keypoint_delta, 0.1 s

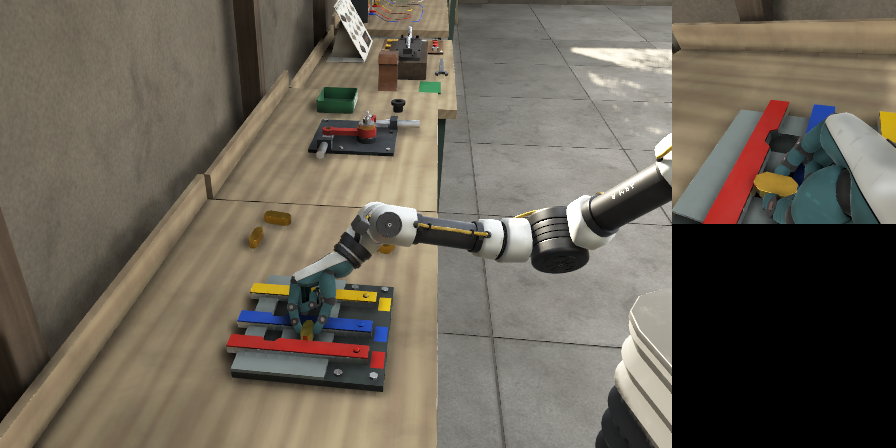R -58 688 834, -10 74 -67, -99 0 15, 6, tips 17 32 124, 16 61 126, 7 45 63, -10 43 56, -22 41 51. Base. Camera 723, -1 50 87, 100 1 0

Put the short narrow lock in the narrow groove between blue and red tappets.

R501500500493499501505499499t501512496i502487496m500500500r500500500l501499501 B500500500
